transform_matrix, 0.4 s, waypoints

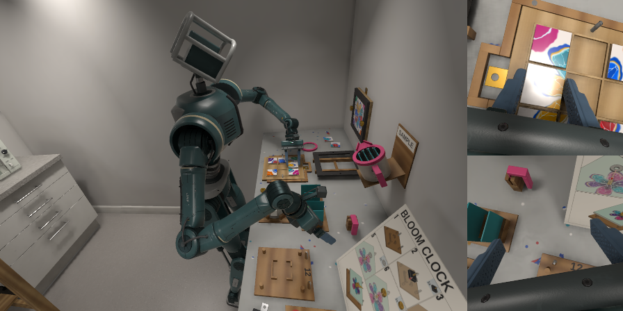R 432 -342 162, 53 24 -82, 42 -91 0, 110. L 367 178 36, 1 -53 -85, -100 -1 0, 49. Base. Camera 353 -852 751, -24 82 -52, 97 18 -16
right matrix: 0.741 0.417 0.526 0.432 0.340 -0.909 0.242 -0.342 0.579 0.000 -0.816 0.162; gripper: 0.110
left matrix: 0.008 -1.000 0.006 0.367 -0.850 -0.010 -0.527 0.178 0.527 -0.001 -0.850 0.036; gripper: 0.049
base: 0.000 0.000 0.000

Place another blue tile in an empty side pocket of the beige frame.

right matrix: 0.739 0.420 0.527 0.431 0.344 -0.907 0.242 -0.342 0.580 0.003 -0.815 0.162
left matrix: 0.007 -1.000 0.006 0.367 -0.847 -0.009 -0.532 0.178 0.532 -0.001 -0.847 0.031; gripper: 0.064
